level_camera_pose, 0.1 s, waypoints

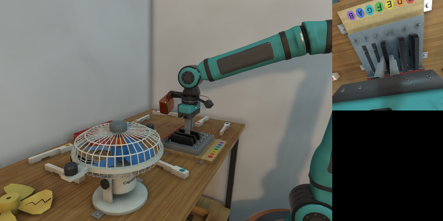R 97 323 846, 0 100 0, -48 0 -88, 11. Camera 373, 1 27 96, 100 -2 0
R524581462500600500452500412011

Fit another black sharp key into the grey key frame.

R524580461500600500452500413000
